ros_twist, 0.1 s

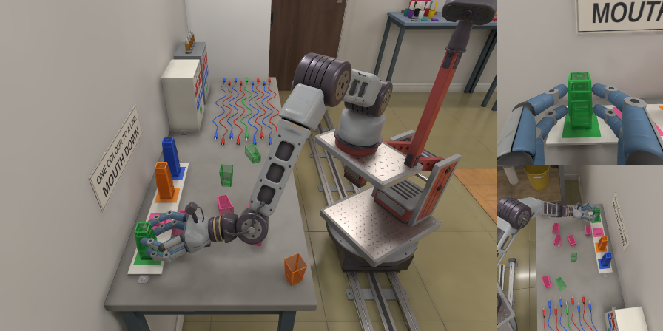R 1108 115 73, 85 -49 -18, -50 -87 0, 36, tips 19 -26 147, 18 26 146, -18 28 147, -18 -28 147. Base. Camera 1152 667 680, -39 -69 -61, -87 50 0

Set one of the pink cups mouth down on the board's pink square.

twist: {linear: {x: 0.000, y: 0.000, z: 0.000}, angular: {x: 0.00, y: 0.00, z: 0.00}}
gripper: {position: 0.053}
thumb: {thumb_x: 0.000, thumb_y: -0.031, thumb_z: 0.000}
index: {index_x: 0.000, index_y: 0.036, index_z: 0.000}
middle: {middle_x: 0.000, middle_y: 0.028, middle_z: 0.000}
ring: {ring_x: 0.000, ring_y: -0.028, ring_z: 0.000}
cmd_vel: {linear: {x: 0.000, y: 0.000}, angular: {z: 0.00}}
